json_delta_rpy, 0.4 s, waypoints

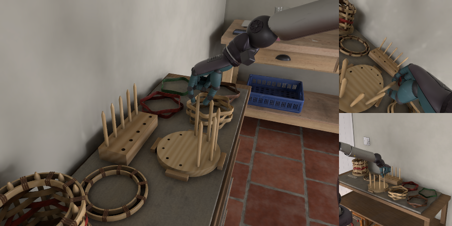R 554 -34 159, 11 3 -99, 98 15 11, 4, tips 21 31 125, 21 66 126, 6 35 74, -9 33 67, -20 34 60. Base. Camera 390 637 525, 31 -80 -52, -93 -36 1

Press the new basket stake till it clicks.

{"arm": {"position": {"x": 0.4, "y": -0.7, "z": 9.3}, "grip": 0.07, "thumb": {"thumb_x": -0.5, "thumb_y": -2.3, "thumb_z": 0.0}, "index": {"index_x": 0.0, "index_y": -0.6, "index_z": 0.0}, "middle": {"middle_x": 0.0, "middle_y": 0.0, "middle_z": -0.1}, "ring": {"ring_x": -0.2, "ring_y": 0.0, "ring_z": 0.1}, "little": {"little_x": 0.6, "little_y": 0.1, "little_z": -0.2}}, "base": {"forward": 0.1, "left": 0.0, "turn_left": 0.0}}
